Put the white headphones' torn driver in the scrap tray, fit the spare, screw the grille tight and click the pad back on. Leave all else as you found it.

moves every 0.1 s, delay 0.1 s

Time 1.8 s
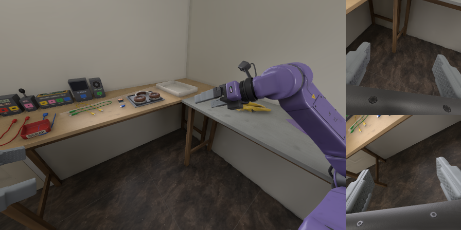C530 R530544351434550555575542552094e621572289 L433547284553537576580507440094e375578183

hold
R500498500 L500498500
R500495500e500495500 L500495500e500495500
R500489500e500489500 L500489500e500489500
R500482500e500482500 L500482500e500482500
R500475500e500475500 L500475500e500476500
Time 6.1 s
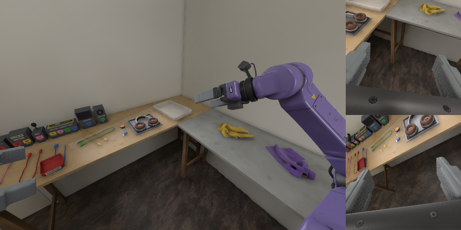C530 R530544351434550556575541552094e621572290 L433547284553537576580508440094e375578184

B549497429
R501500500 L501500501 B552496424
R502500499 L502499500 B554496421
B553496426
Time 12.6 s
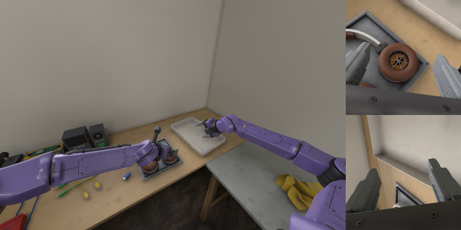C530 R543612395458567562552573455072e618575295 L494616360534563569590500456094e414555271

L501511504
hold
hold
hold
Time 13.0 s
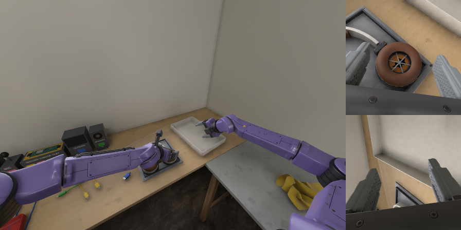C530 R543612395458567562552573456072e618575295 L495621362534563570590500456094e415559273

R500500500495508508500 L501508504
R500500500490516515500 L502516508
R500500500483527525500 L503523510
R500500500478535532500 L504525509
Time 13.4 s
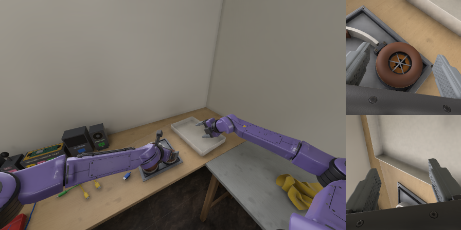C530 R543612395458567562545574450072e618575295 L495623363534563570590500456094e416560274

R500500500475540537500 L502523506
R499500500475540537500 L501520503
R500500500481531528500 L500513501
hold
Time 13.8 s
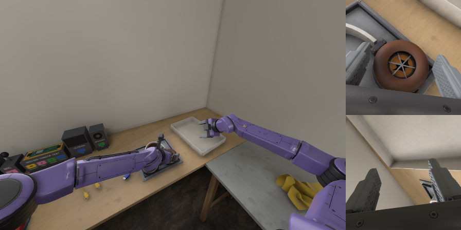C530 R543612395458567561496566425072e618575295 L496630365534563570590500456094e418565276

R500499500495508508500 L500503500
hold
hold
L500500500500500500476
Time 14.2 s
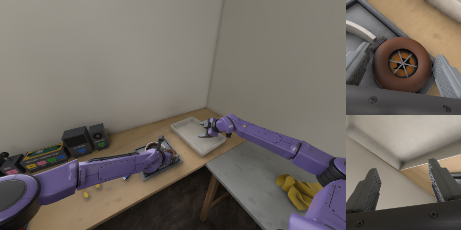C530 R543612395458567561474556421072e618575295 L496632365534563570590500456094e418566276

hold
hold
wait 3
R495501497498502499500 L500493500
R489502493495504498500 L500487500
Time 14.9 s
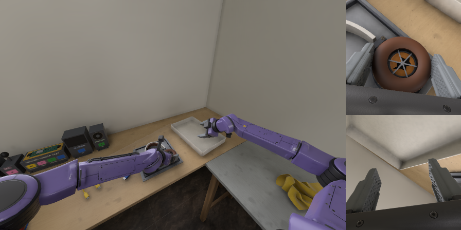C530 R543612395458567561474556421072e618575295 L496632366534563570590500456083e418566276

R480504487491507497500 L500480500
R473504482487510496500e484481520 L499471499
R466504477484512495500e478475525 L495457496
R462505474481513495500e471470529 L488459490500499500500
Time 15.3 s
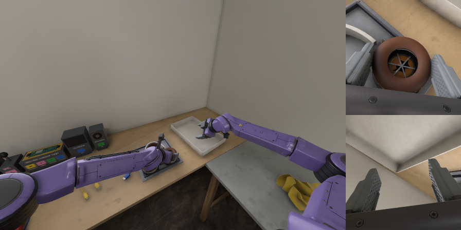C530 R539613392463572558471550419072e615571297 L496628365534563570590500456083e418563275

R459508475480514494500e466468530 L472468480500498500500
R459507474480514494500e461466529 L456480468500497500500
R459506473480515494500e457469529 L443493457500496500500
R458505471480515494500 L437500452500496500500
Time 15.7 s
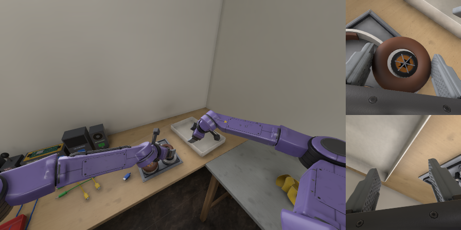C530 R527616385475585547461536415072e606563306 L490618361533563571590500457083e411556270

R458505472480515494500 L436504451499496500500
R458506472479514494500 L436506451499496500500
R458505472479514495500 L436507451499496500500
R458505472479514495500 L435507450499496500500
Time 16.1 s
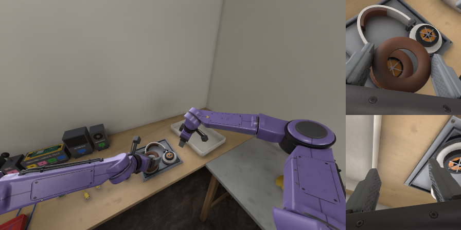C530 R515618377487594531450521416072e592555315 L471618347530563572592500461083e394554257

R460504473480514495500 L434506450499495500500
R463506474481514495500 L435507450499495500500
R467510477484514496500 L439511453499495500500
R471515480487512496500e467512513 L445515457500496500500
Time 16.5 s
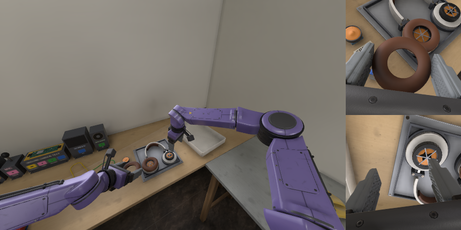C530 R503619368496599511438507422072e576551320 L451620332527563573594500466083e380556237

R479518485491509498500e484540518 L459522467
R489518493496507499500e500560518 L473528478
R498517499498506500500e509562514 L484533487
R503512503500505501500e508544508 L492535494
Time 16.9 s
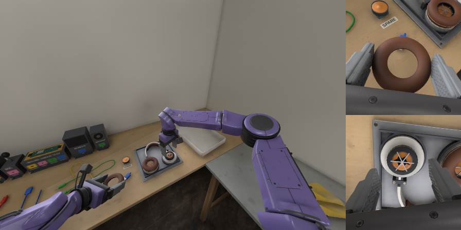C530 R495624363501600500430500428072e569559325 L437625321524562574595500469083e373563219

L496534497
L498529498
L499522498
hold
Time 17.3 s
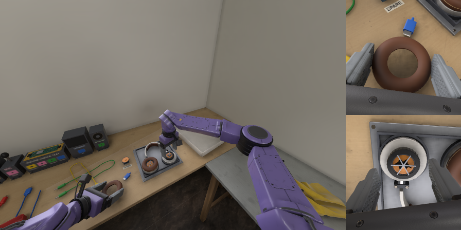C530 R495627363500600500427500431072e571570327 L435635319524563574595500469083e371568219

hold
hold
L500501500
hold
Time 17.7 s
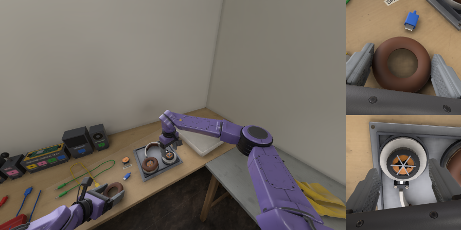C530 R495627363500600500427500431072e571570327 L435638319524563574595500469083e371570220

hold
R499502500500503499500e498514502 L500500500500500500511
R499505500500507500500e499531503
R499509500500512500500e498551502 Le500502499
R501513500500516500494e496561500
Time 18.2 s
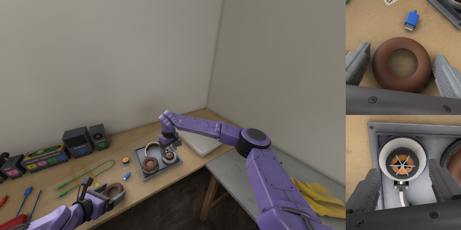C530 R495627363500600500425500434072e571573327 L435638319524563574595500469094e371570220

R502515501500518500500e494561497
R502516501500518500500e492553495 L500499500
R501515501500516500500e492543494 L500494500
R501513500500512500500e492532495 L500487499
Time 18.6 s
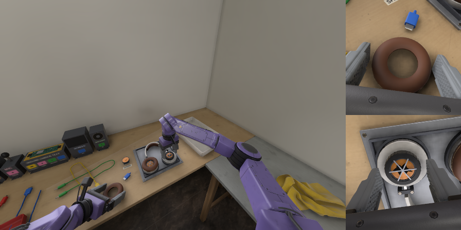C530 R495632363500600500415500448066e569591327 L435638319524563574595500469094e371570219

R500509500500508500500 L499478496
L498473493
L497473491
L497478491
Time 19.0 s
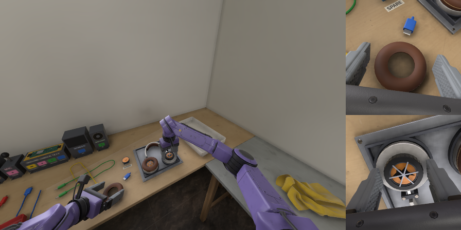C530 R495635363500600500410500456066e568599325 L434632318524563574595500469094e371568217

L498486493
hold
hold
R500500500500500500480
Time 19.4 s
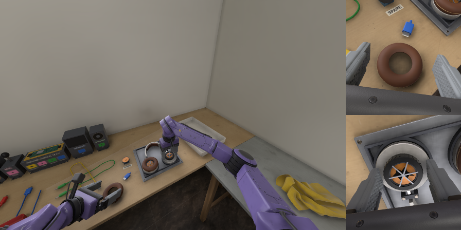C530 R495635363500600500410500456066e568599326 L434627316524563574595500469094e371566212

hold
hold
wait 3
R500500500500488500500
R500500500500475500500
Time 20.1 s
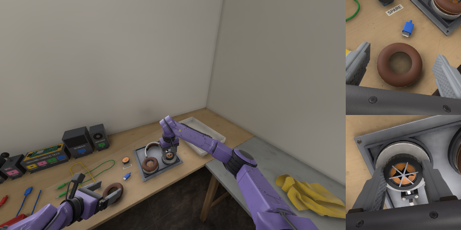C530 R495635363500600500410500456054e568599326 L434627315524563574595500469094e371566212

R500500500500455500500
R500500500500440500500
R501500500500429500500
R501500500500424500500
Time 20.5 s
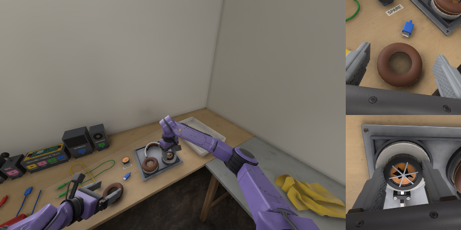C530 R495635363500600500431500427054e568597326 L434627316524563574595500469094e371566212

R501500500500423500500
R500500500500422500500
R500500500500422500500
R500500500500422500500e503487501
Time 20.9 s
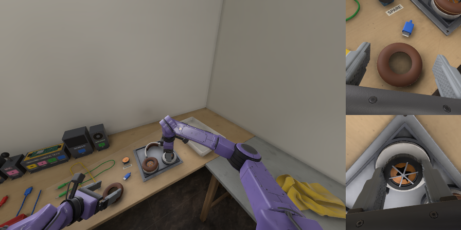C530 R495635363500600500504500400054e570591327 L434627316524563574595500469094e371566212

R500500500500422500500
R500500500500422500500
R500500500500422500500
R500500500500422500500
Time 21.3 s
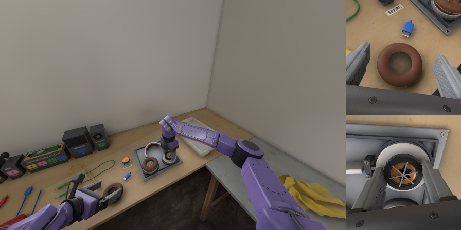C530 R495635363500600500576500435054e570587327 L434627316524563574595500469094e371566212

R500500500500422500500
R500500500500422500500e502489500
R500500500500422500500
R501500500500422500500
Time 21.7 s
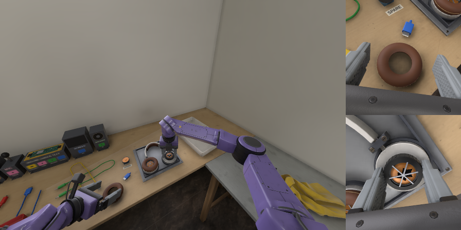C530 R495634363500600500599500510054e571582328 L434627316524563574595500469094e371566212

R501500500500422500500
R500500500500422500500
R500500500500422500500
R500500500500421500500e499490500
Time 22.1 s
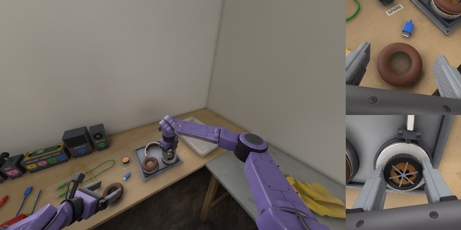C530 R495634363500600500561500580054e571579328 L434627316524563574595500469094e371566212

R500500500500421500500
R500500500500421500500
R500500500500422500500
R500500500500422500500
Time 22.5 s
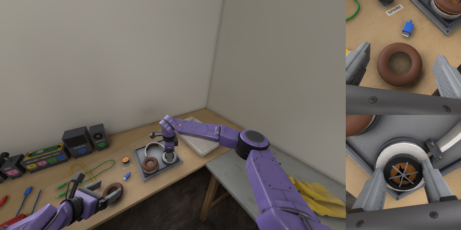C530 R495634363500600500483500598054e571575327 L434627316524563574595500469094e371566212

R500500500500422500500e499494500
R500500500500422500500
R500500500500422500500
R500500500500422500500
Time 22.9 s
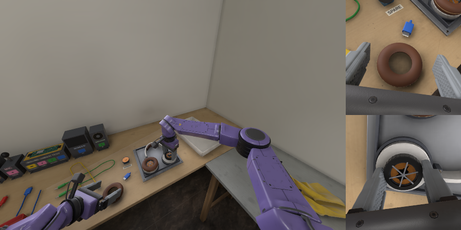C530 R495634363500600500416500555054e571573327 L434627316524563574595500469094e371566212

R500500500500422500500
R500500500500425500500
R500500500500444500500
hold
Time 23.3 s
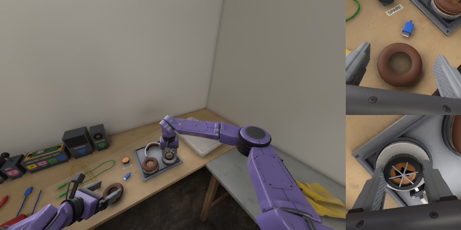C530 R495634363500600500403500477054e570570327 L434628316524563574595500469094e371566212

hold
R500500500500495500500
hold
hold
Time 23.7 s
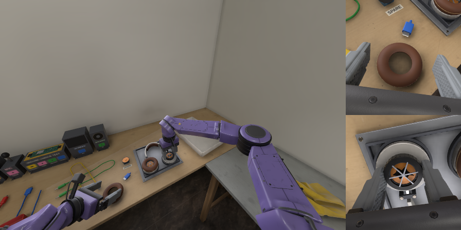C530 R495634363500600500413500450054e570569327 L434628316524563574595500469094e371566212

hold
R500500500500500500510
hold
hold
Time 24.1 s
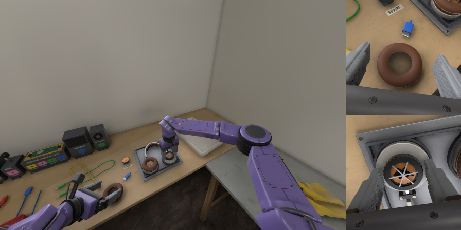C530 R495634363500600500414500450064e570569327 L434628316524563574595500469094e371566212

hold
R501500500500502500500
R501500500500512500500
R501500500500525500500
R500500500500544500500e500507501
R500500500500559500500
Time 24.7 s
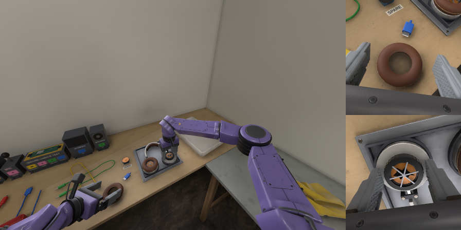C530 R495635363500600500409500458064e570569327 L434628316524563574595500469094e371566212

R500500500500570500500
R500500500500575500500
R500499500500577500500e501510501
R500500500500578500500
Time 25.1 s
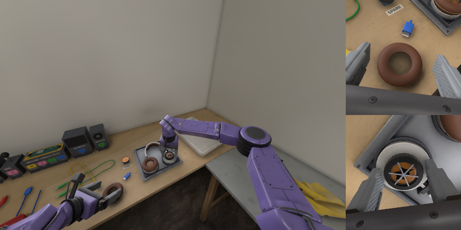C530 R495634363500600500402500521064e571571327 L434627315524563574595500469094e371566212

R500500500500578500500
R500500500500579500500
R500500500500579500500
R500500500500579500500
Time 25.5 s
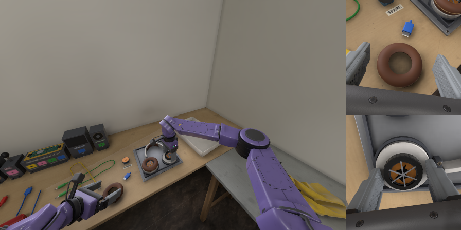C530 R495634363500600500449500586064e571574327 L434627315524563574595500469094e371566212

R500500500500578500500e500513501
R500500500500578500500
R500500500500578500500
R500500500500578500500
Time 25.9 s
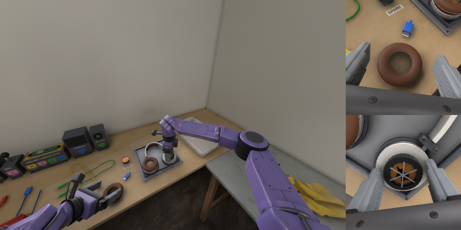C530 R495634363500600500528500596064e571577327 L434627316524563574595500469094e371566212

R500500500500578500500
R500500499500578500500
R500500500500578500500e499513500
R500500500500578500500
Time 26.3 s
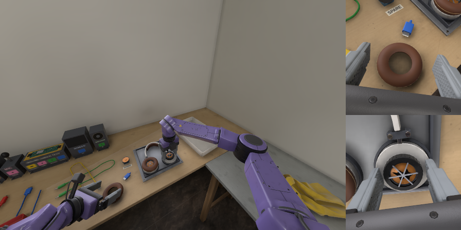C530 R495634363500600500589500545064e571581327 L434627316524563574595500469094e371566212

R500500500500579500500
R500500500500579500500
R500500500500578500500
R500500499500578500500e497516499
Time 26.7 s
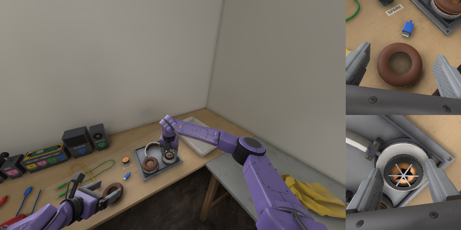C530 R495634363500600500594500465064e571584327 L434627315524563574595500469094e371566212

R500500500500578500500
R500500499499578500500
R501501500499578500500
R500500500500578500500
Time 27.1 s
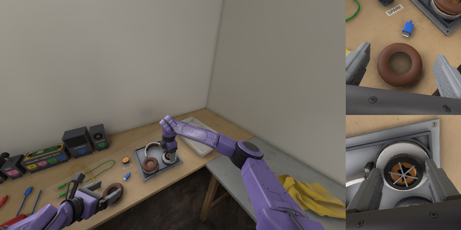C530 R495634363500600500539500408064e570589327 L434627316524563574595500469094e371566212

R500500500500578500500
R500500500500578500500
R500500499500578500500
R500500500500575500500e494519497
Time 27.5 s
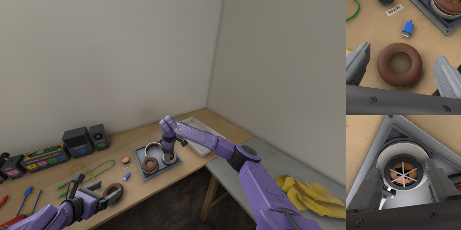C530 R495634363500600500460500409064e569594326 L434628316524563574595500469094e371566212

R500500500500556500500
hold
hold
R500500500500505500485
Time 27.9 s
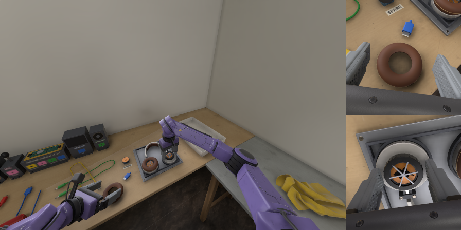C530 R495634363500600500412500452064e568598326 L434627315524563574595500469094e371566212

hold
hold
hold
hold
